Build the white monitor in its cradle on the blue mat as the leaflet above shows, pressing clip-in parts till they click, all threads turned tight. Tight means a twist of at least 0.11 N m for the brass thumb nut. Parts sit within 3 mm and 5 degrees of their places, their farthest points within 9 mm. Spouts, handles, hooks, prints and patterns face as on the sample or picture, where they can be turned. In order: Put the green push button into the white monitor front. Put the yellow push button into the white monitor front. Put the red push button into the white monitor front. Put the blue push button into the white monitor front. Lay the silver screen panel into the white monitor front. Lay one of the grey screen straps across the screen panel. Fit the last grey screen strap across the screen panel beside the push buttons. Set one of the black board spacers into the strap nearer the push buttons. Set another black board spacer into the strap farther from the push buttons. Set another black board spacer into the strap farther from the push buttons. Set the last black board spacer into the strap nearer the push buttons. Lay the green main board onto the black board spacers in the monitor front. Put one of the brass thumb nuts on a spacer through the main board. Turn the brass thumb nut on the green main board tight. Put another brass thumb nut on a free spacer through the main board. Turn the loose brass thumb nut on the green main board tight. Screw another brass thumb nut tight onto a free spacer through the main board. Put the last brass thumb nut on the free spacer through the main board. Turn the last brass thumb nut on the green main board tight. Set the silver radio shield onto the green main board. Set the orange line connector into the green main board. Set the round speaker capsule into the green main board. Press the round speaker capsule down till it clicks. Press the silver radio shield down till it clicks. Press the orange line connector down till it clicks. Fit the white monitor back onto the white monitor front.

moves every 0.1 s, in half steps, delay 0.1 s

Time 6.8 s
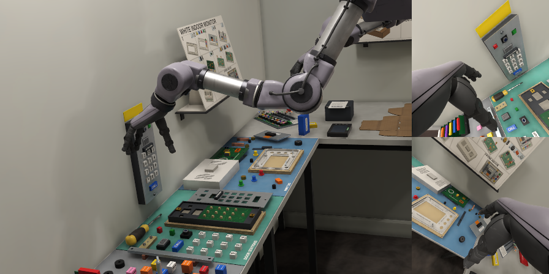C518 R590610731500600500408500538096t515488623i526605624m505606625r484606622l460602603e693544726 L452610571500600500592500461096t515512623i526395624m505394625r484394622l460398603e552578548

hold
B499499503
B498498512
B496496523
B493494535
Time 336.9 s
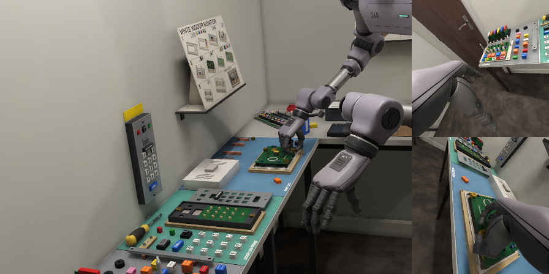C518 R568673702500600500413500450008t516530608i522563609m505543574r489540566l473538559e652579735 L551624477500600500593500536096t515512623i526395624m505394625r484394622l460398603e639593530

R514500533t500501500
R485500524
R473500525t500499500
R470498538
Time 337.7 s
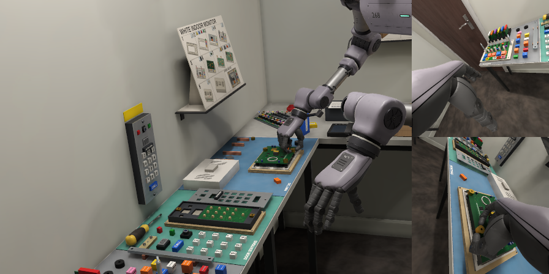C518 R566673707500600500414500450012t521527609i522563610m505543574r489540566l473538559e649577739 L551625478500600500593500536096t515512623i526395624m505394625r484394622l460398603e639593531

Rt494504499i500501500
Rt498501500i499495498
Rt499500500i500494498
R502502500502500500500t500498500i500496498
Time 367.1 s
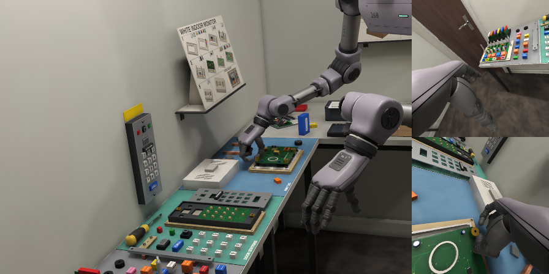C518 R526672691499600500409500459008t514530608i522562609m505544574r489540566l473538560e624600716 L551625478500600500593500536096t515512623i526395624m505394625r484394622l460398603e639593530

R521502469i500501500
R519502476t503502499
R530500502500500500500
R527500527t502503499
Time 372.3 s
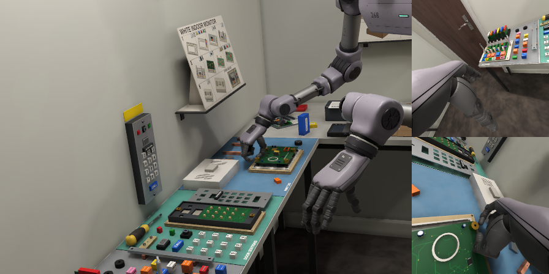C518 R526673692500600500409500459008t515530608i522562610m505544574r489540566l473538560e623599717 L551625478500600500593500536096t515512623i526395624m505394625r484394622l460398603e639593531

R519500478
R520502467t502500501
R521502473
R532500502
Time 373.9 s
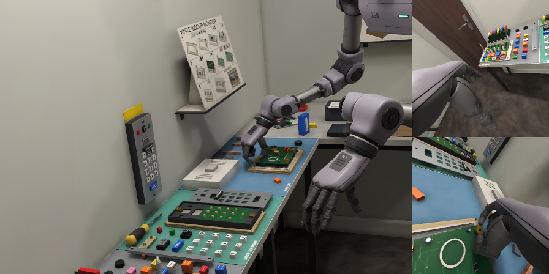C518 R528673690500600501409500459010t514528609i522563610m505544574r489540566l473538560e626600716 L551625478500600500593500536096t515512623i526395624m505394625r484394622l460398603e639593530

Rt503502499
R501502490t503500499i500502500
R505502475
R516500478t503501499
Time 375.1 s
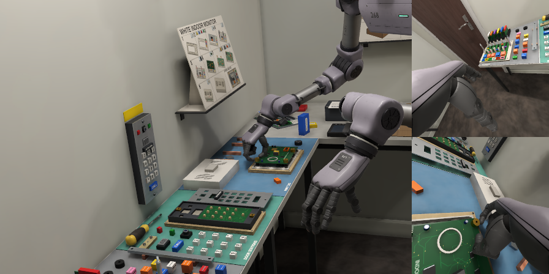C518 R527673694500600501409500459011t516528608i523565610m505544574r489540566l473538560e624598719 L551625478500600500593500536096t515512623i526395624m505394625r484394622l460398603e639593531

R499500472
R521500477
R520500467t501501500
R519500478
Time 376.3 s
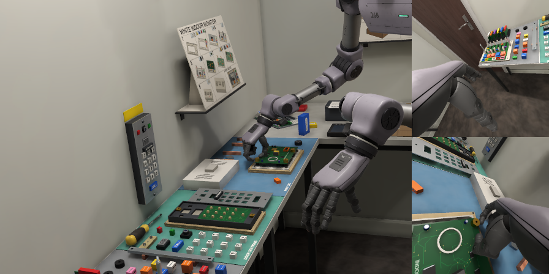C518 R528673694500600500409500459011t516528608i522565610m505544574r489540566l473538560e624598719 L551625478500600500593500536096t515512623i526395624m505394625r484394622l460398603e639593531

R497500478
R521500489
R522500495
R512502497500478500500t501500500
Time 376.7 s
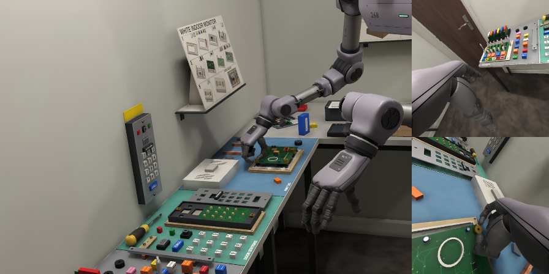C518 R529673691500600501409500459011t515528608i522565610m505544574r489540566l473538560e626599717 L551625478500600500593500536096t515512623i526395624m505394625r484394622l460398603e639593530

R504502500500440500500
R500500502500410500500
R500500504500398498500i500501501
R500498502498416498500
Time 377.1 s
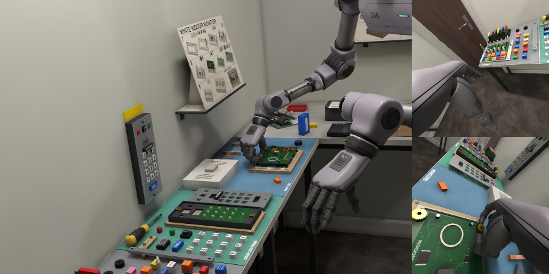C518 R529673691500600502445501417011t516528608i522564609m505544574r489540566l473538560e615595725 L551625478500600500593500536096t515512623i526395624m505394625r484394622l460398603e639593530

R500498500496454498500
hold
hold
R500500500
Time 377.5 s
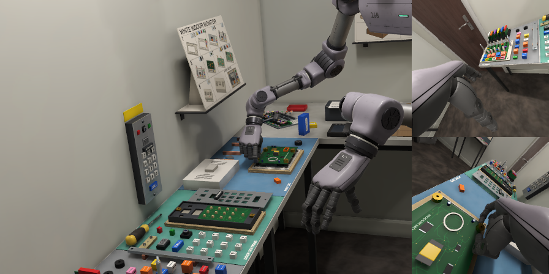C518 R529673691500600500463500407011t516528608i523565610m505544574r489540566l473538560e610594725 L551625478500600500593500536096t515512623i526395624m505394625r484394622l460398603e639593530

R500500498t500503500i500496499
R499500494500502500500t500505500i500494499
R499500492
R500500496502504500500i500501500
R500500500500510500500t500500499i500498499
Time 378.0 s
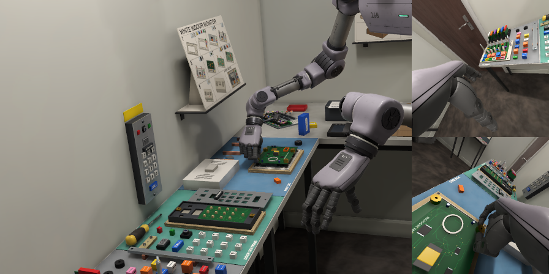C518 R529673690500600500461500408006t515532608i522561609m505544574r489540566l473538560e610594724 L551625478500600500593500536096t515512623i526395624m505394625r484394622l460398603e639593530

R500500500500524500500t501507496i499492495m500500498r500500498l500500498
R500500500500540500500t502513493i499485492m500500497r500500497
R500502500500558500500t501509496i499491495m500500497l500500497
R500500502500568500500t502509496m500500497r500500497
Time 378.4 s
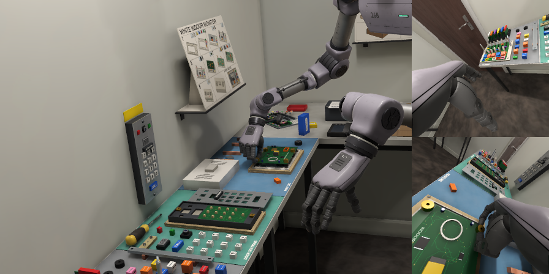C518 R529673690501600500437500422004t515532607i522559608m505544571r489540563l473538558e616595724 L551625478500600500593500536096t515512623i526395624m505394625r484394622l460398603e639593530

R502500500502574502500t502511495i499490494m500500497r500500497l500500498
R502500500502576502500t503513494i499488493m500500497l500500498
R500500500500574502500t503514493i499486492m500500497r500501497l500500498
R500500500500568500500t504515493m500500497l500500498
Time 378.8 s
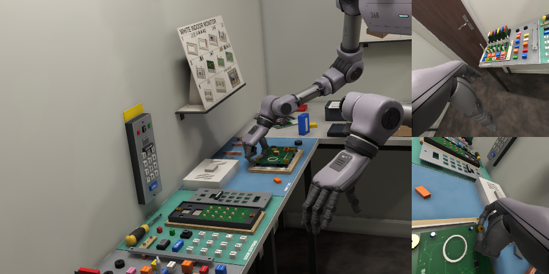C518 R530673690500600500406500466004t514533607i522559609m505544568r489541560l473538555e627600715 L551625478500600500593500536096t515512623i526395624m505394625r484394622l460398603e639593530

R500500500502558500500t504517492i499484491m500500497r500501497l500501498
R500500500502540502500m500500497l500501498
R500502498502522502500
Ri499484490m500501498r500501499l500501498
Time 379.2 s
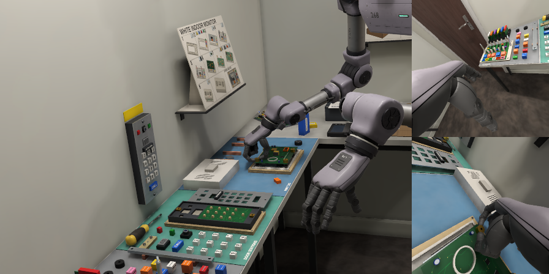C518 R530673691499600500400499496004t514533608i522559609m505544564r488542557l473539553e631603708 L551625478500600500593500536096t515512623i526395624m505394625r484394622l460398603e639593530

hold
hold
R500502500500516498500
R500502500500532498500
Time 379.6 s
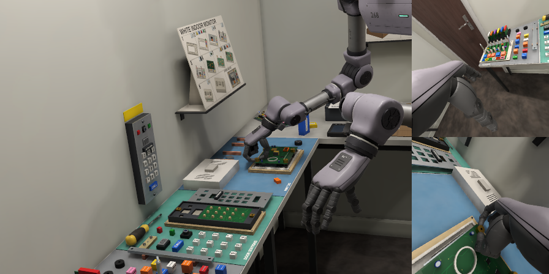C518 R530673691500600500400500502004t514533608i522559609m505545563r488543556l472540551e631603706 L551625478500600500593500536096t515512623i526395624m505394625r484394622l460398603e639593530

R500502500500534500500
R500502500500526500500
R500502500500516500500
hold
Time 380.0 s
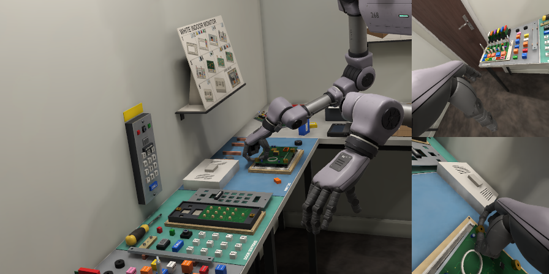C518 R530673691499600500402499521004t514533608i522559609m505545563r488543556l472540551e631604702 L551625478500600500593500536096t515512623i526395624m505394625r484394622l460398603e639593530

hold
R498502500502498498500t504514494i499487493l500501500
R498502500502492498500t501505498i499495498l500501500
R498502498500478500500t500499500i500501500l500499500
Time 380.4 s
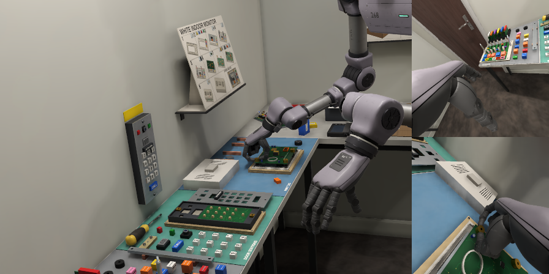C518 R530673691500600500402500519004t514532608i522558609m505545563r488543556l472540551e631604702 L551625478500600500593500536096t515512623i526395624m505394625r484394622l460398603e639593530

R500502498500460500500l500499500
R500500500500436500500t500499500i500502500
R498500500500420500500t500499500
R496500500500410500500t500496500i500503500
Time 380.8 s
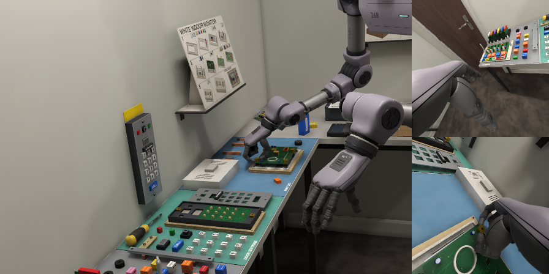C518 R530673690500600501403500477007t514531608i522560609m505545563r488543556l472539551e629601712 L551625478500600500593500536096t515512623i526395624m505394625r484394622l460398603e639593530

R498500498500408500500t500496500i500504500
R500500498498408498500t500496500
R500498498498410498500i500503500
R500498498498424498500i500502501
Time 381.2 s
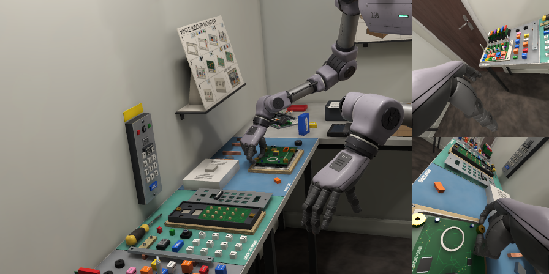C518 R529673690500600501438501422013t514527607i522564609m505545563r488543556l472539551e617596723 L551625478500600500593500536096t515512623i526395624m505394625r484394622l460398603e639593530

R500498498498440500500t500501501m500500501r500500501l500500501
R500498498498464500500t501502501m500499505r500498505l500499504
Rm500500506r500497506l501498505
R502500500500498498500m500500506r500498506l500498505
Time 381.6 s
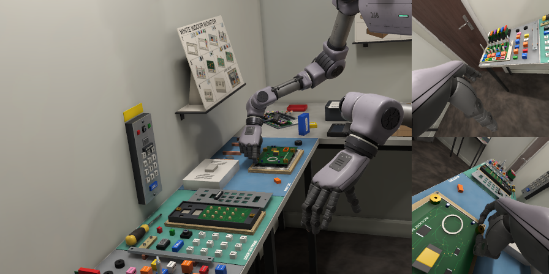C518 R529673690499600500462500407012t514528608i523565610m505544567r489541560l473538555e610594724 L551625478500600500593500536096t515512623i526395624m505394625r484394622l460398603e639593530

Rt501500500m500500506r500500505l500500504
Rt501501500i500498500m500499506r500500504l500500503
Rt501504500i500495500m500499504l500500502
R500502500500502500500
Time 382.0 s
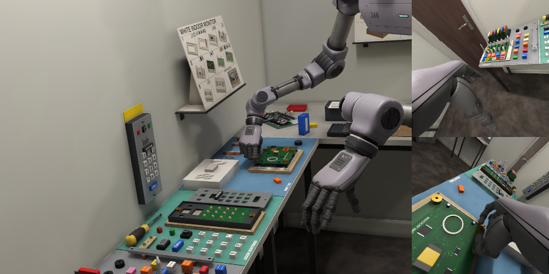C518 R529673690500600500463500407009t515529608i522563610m505544574r489540566l473537559e610594724 L551625478500600500593500536096t515512623i526395624m505394625r484394622l460398603e639593530

R500502500500504500500t500504500i500495500
R500500500500506500500t500498500i500495500
R500500500500518500500t500498500i500499500
R500500500500532500500t501506497i500494496m500500498r500500499l500500499
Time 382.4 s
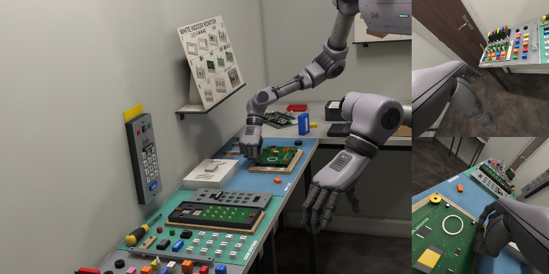C518 R529673690500600500456500410007t516530609i522559610m505543574r489540566l473537559e611594724 L551625478500600500593500536096t515512623i526395624m505394625r484394622l460398603e639593530

R502502502500552500500t501514494i499488492m500500497r500500497l500500498
R502502502500566500500t502517492i499485490m500500497l500500497
R500500502500572500500m500500497r500500497
R500500502500574500500t504517492i499484490m500500497r500500497l500500498
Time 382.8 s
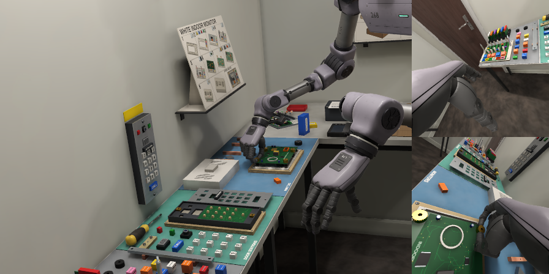C518 R529673690500600500422500437003t515532608i522558609m505544571r489540563l473537556e621597721 L551625478500600500593500536096t515512623i526395624m505394625r484394622l460398603e639593530

R500500500502576500500m500500497l500500498
R500500500502574500500m500500497r500500497l500500498
R500500500500562502500t503517492m500500497l500501498
R500500500500548502500m500500497r500501497l500501498
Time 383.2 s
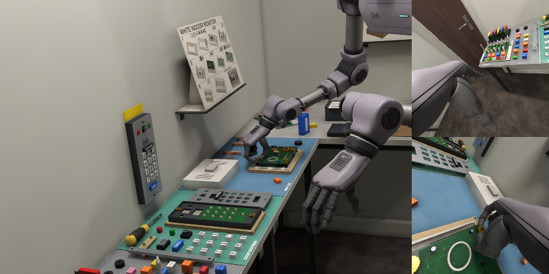C518 R530673690500600499401500484003t515532608i522558609m505544567r489540559l473538554e630602711 L551625478500600500593500536096t515512623i526395624m505394625r484394622l460398603e639593530

R500500500502528500500
Rm500500497r500501498l500501498
hold
hold
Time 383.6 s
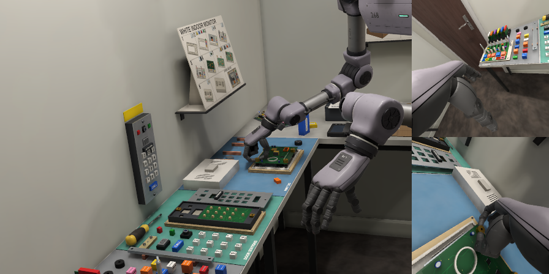C518 R530673690500600500400500497003t514533608i522558609m505544564r488541557l473539552e631603707 L551625478500600500593500536096t515512623i526395624m505394625r484394622l460398603e639593530

R500500500500516500500m500501499r500501499l500501499
R500500502500532500500
R500500500500534500500
R500500500500526500500
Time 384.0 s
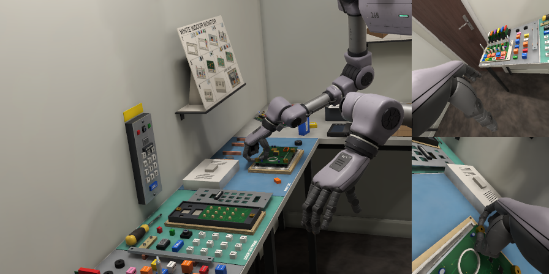C518 R530673690500600500401500514004t514533608i522558609m505545563r488542556l472540551e631604704 L551625478500600500593500536096t515512623i526395624m505394625r484394622l460398603e639593530

R500500500502516500500
hold
hold
R500500500500498498500t503513494i499487493r500501500
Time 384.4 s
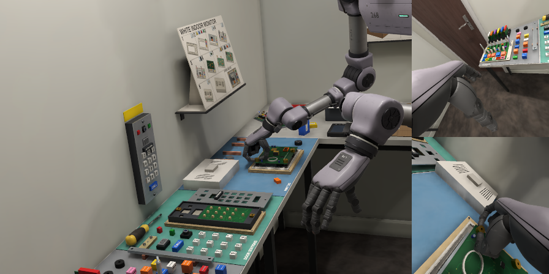C518 R530673690499600501402499521004t514533608i522558609m505545563r488542556l472540551e631605701 L551625478500600500593500536096t515512623i526395624m505394625r484394622l460398603e639593530

R500500500498494498500t501505498i500495498r500501500
R498500500500478500500t500499500i500501500r500499500
R498502500500460500500r500499500
R498502500500438500500t500499500
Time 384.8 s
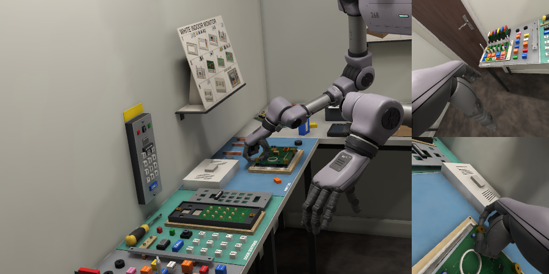C518 R530673690500600500400500505006t514531608i522559609m505545563r488542556l472540551e631604705 L551625478500600500593500536096t515512623i526395624m505394625r484394622l460398603e639593530

R500500500500420500500t500499500i500501500
R500500500500410500500t500497500i501503500
R498500500498406500500t500496500i501505500
R500500498498408498500t499496500
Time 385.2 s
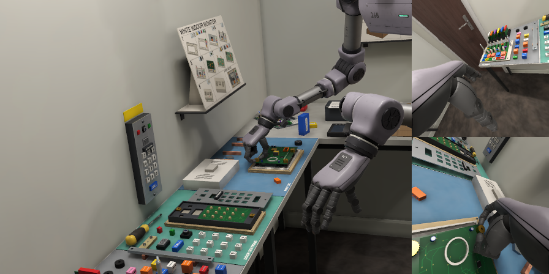C518 R529673690500600501416500446009t515529608i522562609m505545563r488542556l472540551e624598719 L551625478500600500593500536096t515512623i526395624m505394625r484394622l460398603e639593530

R500498496498410498500i500504500
R500498496498422498500t500499500m500500501
R500498498498438500500t500501500r500500501l500500501
R500498500498464500500t501502500m500499505r500499505l500499504
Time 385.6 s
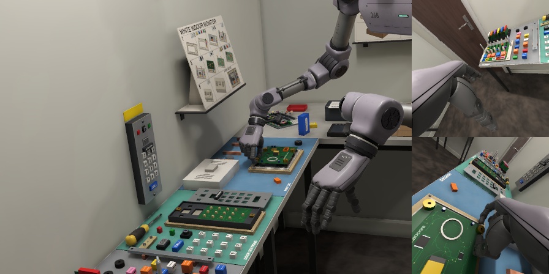C518 R529673690499600501458500409013t514527608i523565609m505545563r488542556l472540551e611595724 L551625478500600500593500536096t515512623i526395624m505394625r484394622l460398603e639593530

Ri500499501m500500506r500498506l501498505
Rm500500506r500498506l501498506
Rm500500506r500499505
Rt501501501i500498500m500499505r500500504l500500504
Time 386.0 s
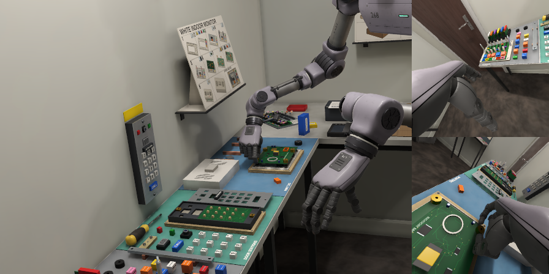C518 R529673690499600500463500407011t515528608i522565610m505544571r489540564l473537558e610594724 L551625478500600500593500536096t515512623i526395624m505394625r484394622l460398603e639593530

R500502500t501504501i500495500l500500502
R500502500500502500500i499495500m500500502
R500500500500504500500t500504500i500495500
R502500500500506500500t500498500i500495500
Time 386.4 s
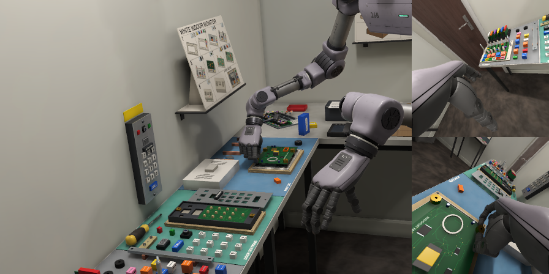C518 R529673690499600500461500408006t516531609i522560610m505543574r489540566l473538560e610594724 L551625478500600500593500536096t515512623i526395624m505394625r484394622l460398603e639593530

R502500500500518500500t501504497i500494496m500500499r500500499l500500499
R500502500500532498500t502512494i499488492m500500497r500500497l500500497
R500502502500552498500t502514493
R500500502502566500500t501507497i500495497m500500497r500500497l500500497
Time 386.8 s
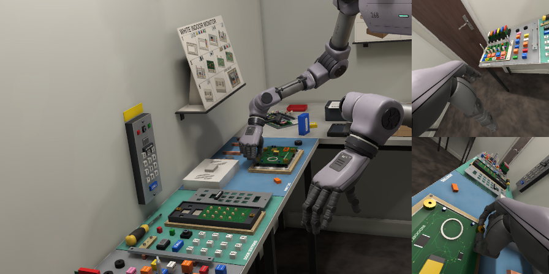C518 R529673690501600500441500420004t515531608i522557609m505544572r489540564l473538557e615595724 L551625478500600500593500536096t515512623i526395624m505394625r484394622l460398603e639593530

R500500502502572502500t502507497i500494497m500500497r500500497l500500498
R500500502500574502500t503509497i500492496m500500497l500500498
R500500500500574500500t503511496i499490495m500500497r500500497l500500498
R500500500502574500500t503512494i499489493m500500497l500501498
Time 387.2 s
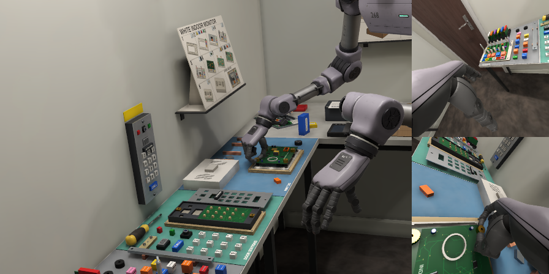C518 R529673690500600500408500461004t515532608i522558609m505544568r489540560l473538554e626600716 L551625478500600500593500536096t515512623i526395624m505394625r484394622l460398603e639593530

R500500500502562502500t503514493i499487492m500500497r500501497l500501498
R500500500502548502500t504516492i499486490m500500497l500501498
R500500500500528500500m500500497r500501498l500501498
Rt505518492i499483490m500501498r500501499
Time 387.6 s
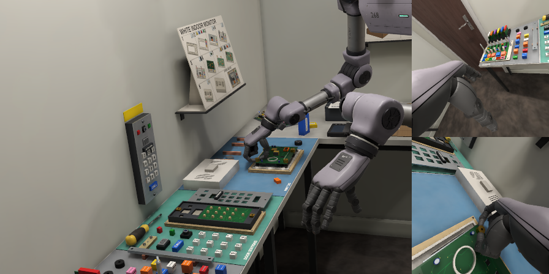C518 R530673690500600500400500496003t514532608i522558609m505544564r488541557l473539552e631603708 L551625478500600500593500536096t515512623i526395624m505394625r484394622l460398603e639593530

Rm500501498r500501499l500501499
hold
R500500500502502500500
R500500500502516500500
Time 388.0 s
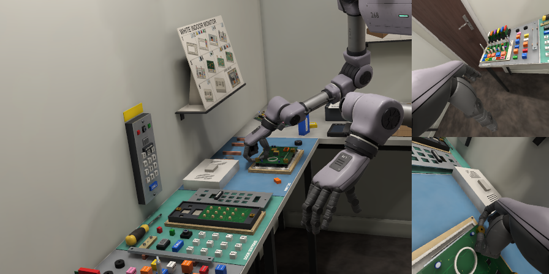C518 R530673690500600500400500497004t514532608i522557610m505545563r488542556l472540551e631603707 L551625478500600500593500536096t515512623i526395624m505394625r484394622l460398603e639593530

R500500502500530500500
R500500500500532500500
R500500500500528498500
R500500500500516498500
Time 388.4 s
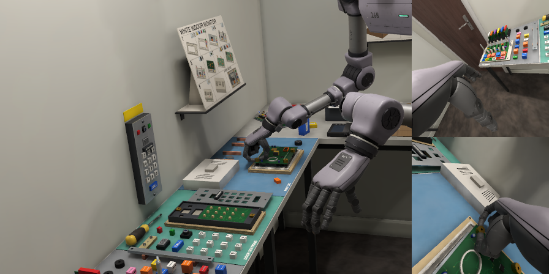C518 R530673690500600500402500519004t514532608i522557610m505545563r488542556l472540551e631604702 L551625478500600500593500536096t515512623i526395624m505394625r484394622l460398603e639593530

hold
hold
R500500500500498500500t504514493i499487492r500501499
R500502500500494500500t501505498i499495498r500501500
R500500500500478500500t500499500i500501500r500499500
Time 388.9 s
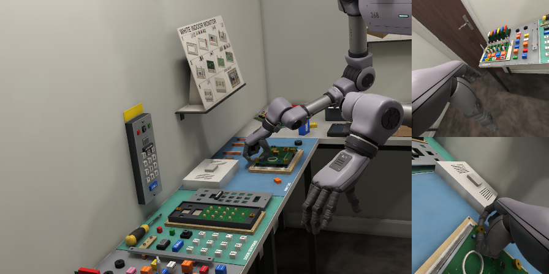C518 R530673690500600500402500520004t514532608i522557610m505545563r488543556l472540551e631604702 L551625478500600500593500536096t515512623i526395624m505394625r484394622l460398603e639593530

R500500500500460500500r500499501
R498502500500436500500t500499500i500501500
R498502500500418498500t500499500i500501500
R500500500500412498500t500497500i500503500
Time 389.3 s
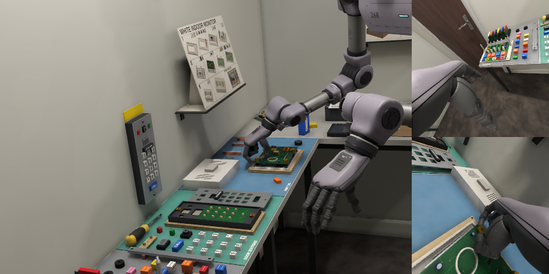C518 R529673690500600500401500484006t514530608i522559610m505545563r488542557l472540551e629601712 L551625478500600500593500536096t515512623i526395624m505394625r484394622l460398603e639593530

R500500500500410500500t500495500i500507500m500499503r500499502l500499502
R500500498498410500500t501496500i501507500m500499506r500499505l500499504
R500500496498410500500t501498500i500506500r500498506l500499504
R500498496498422498500t501501500i500504500m500500506r500499506l500499505
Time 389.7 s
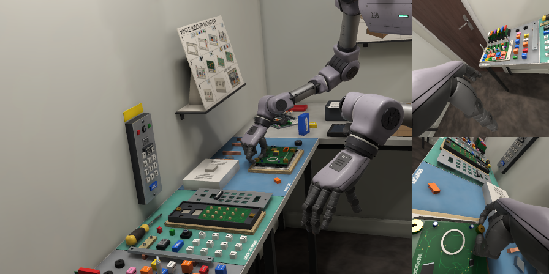C518 R529673690500600501432501427013t515526608i523565609m505544567r489541560l473539554e617596723 L551625478500600500593500536096t515512623i526395624m505394625r484394622l460398603e639593530

R500498498498438498500t501500500i500501500m500500507r500500505l500499505
R500498500498466498500t501506499i499493498m500500504r500500502l500499503
Rt501512496i499487495m500500499r500501498l500500499
R502500500500498500500t500501501i500499501m500500501r500500501l500500501
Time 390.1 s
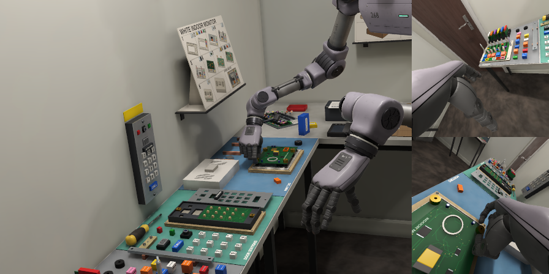C518 R529673690500600500462500407009t516529607i522563608m505543573r489540565l473538559e610594724 L551625478500600500593500536096t515512623i526395624m505394625r484394622l460398603e639593530

hold
Rt500495502i501506503
Ri500499501
R500502500t500498500i500495500
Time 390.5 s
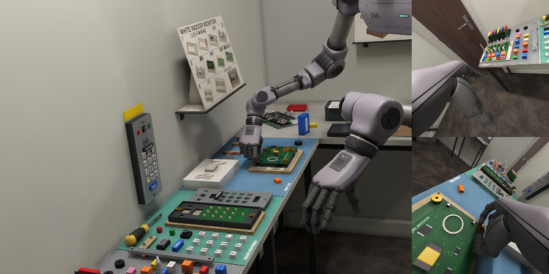C518 R529673690499600500463500407011t516528609i523565610m505543574r489540566l473538560e610594724 L551625478500600500593500536096t515512623i526395624m505394625r484394622l460398603e639593530

R500502500500502498500
R500500500500504498500i500494500
R500500500500506500500i500495500
R500500500500518500500t500504499i500497498
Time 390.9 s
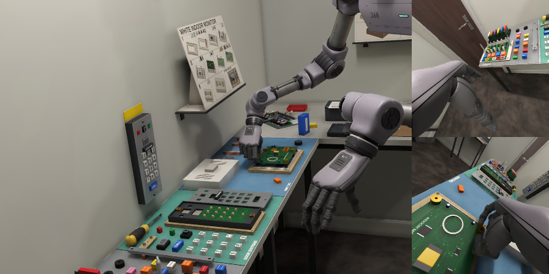C518 R529673690500600500461500408009t516527609i522559610m505543574r489540566l473538560e610594724 L551625478500600500593500536096t515512623i526395624m505394625r484394622l460398603e639593530

R500502502500532500500t501511496i500492494m500500498r500500497l500500498
R500502504500552500500t502517493i499487491m500500497
R500500502500566500500t501513495i499490493m500500497r500500497l500500497
R500498502502572502500t502509497i499492495m500500497r500500497
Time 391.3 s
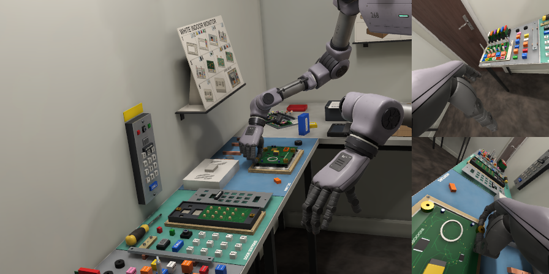C518 R529673690501600500436500424004t515531607i522557609m505543572r489540564l473538558e618596723 L551625478500600500593500536096t515512623i526395624m505394625r484394622l460398603e639593530

R500500502502574502500t503510496i499490494m500500497r500500497l500500498
R500500502500576500500t503511495i499488493m500500497r500500497l500500498
R500500502500572500500t504513494i499487492m500500497r500500497l500500498
R500500500500562500500t504515493i499485490m500500497l500500498
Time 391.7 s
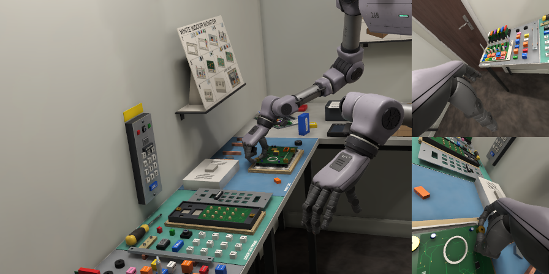C518 R529673690500600500405500468004t514532608i522557609m505544568r489540560l473538555e628601713 L551625478500600500593500536096t515512623i526395624m505394625r484394622l460398603e639593530

R500500500502548500500m500500497r500501497l500501498
R498500502502528500500t504517492i499483489m500500497l500501498
Rl500501498
R500500500t504513495i499486493m500501498r500501499l500501498
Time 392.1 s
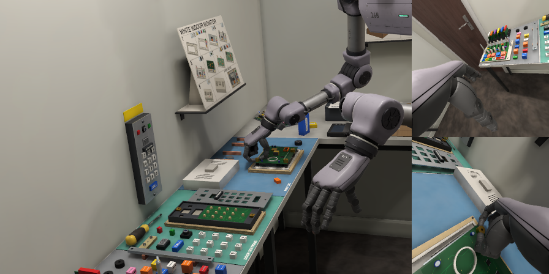C518 R529673690500600500400500497003t514532608i522557609m505544564r488541557l473539553e630603707 L551625478500600500593500536096t515512623i526395624m505394625r484394622l460398603e639593530

Rt503508497i499491496m500501498
R500500500500502500500r500501499l500501499
R500500500500516500500m500501499r500501499
R500502500500532500500
